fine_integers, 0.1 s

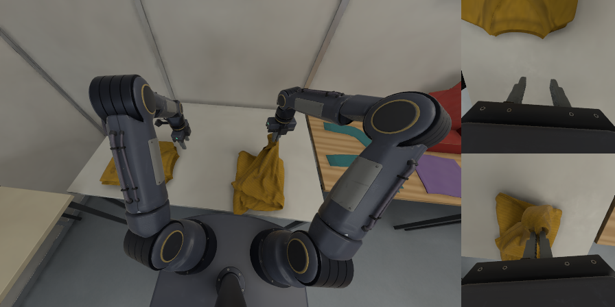R 524 -157 231, -1 0 -100, 19 -98 0, 5. L 512 291 158, 0 0 -100, 100 -1 0, 45. Base. Head 6 56. Camera 45 7 795, 55 6 -83, 10 -100 0
52440,-15651,23072,-31241,-3016,75,531,51166,29081,15801,22328,22082,2,4532,0,0,0,990,9787

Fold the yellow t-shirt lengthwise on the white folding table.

52376,-17537,23318,-30968,-5365,91,0,51156,29094,15799,22326,22079,-2,4532,-1,1,0,996,9788
